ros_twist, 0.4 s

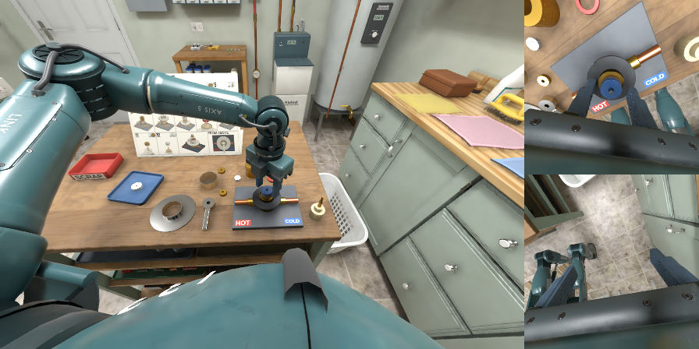R 311 -438 255, 0 0 -100, 0 -100 0, 110. L 421 52 96, -1 1 -100, -54 -84 0, 49. Base. Head 10 46. Camera 109 14 470, 69 12 -72, 17 -99 0

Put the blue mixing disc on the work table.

right_twist: {linear: {x: 0.000, y: 0.000, z: 0.000}, angular: {x: 0.00, y: 0.00, z: 0.00}}
right_gripper: {position: 0.110}
left_twist: {linear: {x: 0.000, y: 0.000, z: -0.005}, angular: {x: 0.00, y: 0.00, z: 0.00}}
left_gripper: {position: 0.049}
cmd_vel: {linear: {x: 0.000, y: 0.000}, angular: {z: 0.000}}
head: {pan: 0.00, tilt: 0.00}
